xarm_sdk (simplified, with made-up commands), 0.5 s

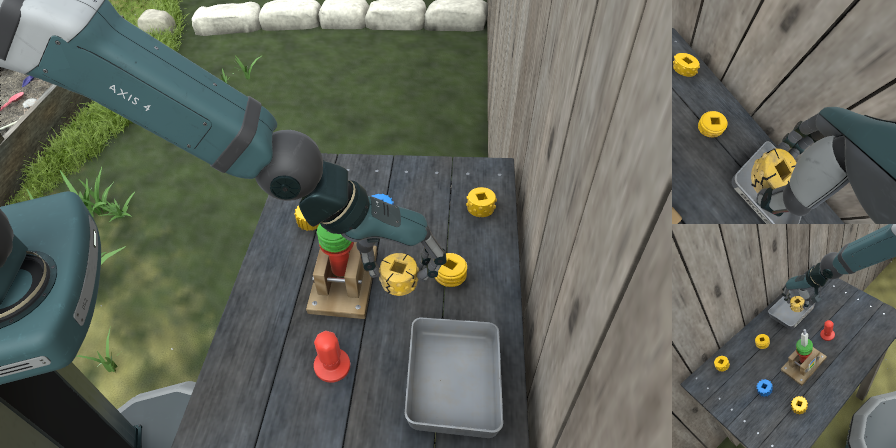R 597 -115 957, 0 0 -100, 97 -24 0, 48, tips 15 15 124, 21 77 125, 4 78 125. Camera 481 -560 1533, 7 69 -72, 97 -22 -12
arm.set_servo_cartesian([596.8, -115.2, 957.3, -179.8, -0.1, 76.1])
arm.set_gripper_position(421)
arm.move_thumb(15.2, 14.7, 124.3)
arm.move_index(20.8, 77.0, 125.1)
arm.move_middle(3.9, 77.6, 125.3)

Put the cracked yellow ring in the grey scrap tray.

arm.set_servo_cartesian([636.1, -208.1, 872.8, -180.0, 0.1, 68.7])
arm.set_gripper_position(292)
arm.move_thumb(16.2, 31.6, 121.5)
arm.move_index(20.3, 66.7, 123.3)
arm.move_middle(4.7, 71.3, 123.6)
